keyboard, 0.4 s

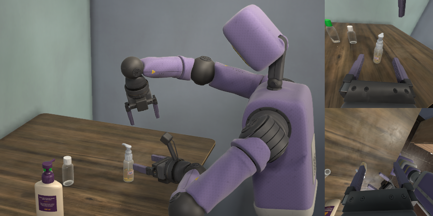R -40 601 1503, 19 94 28, 96 -24 16, 67. L -30 698 1394, -75 12 65, 65 0 76, 68. Camera 781, 1 35 93, 100 -2 0

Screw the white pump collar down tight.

esc
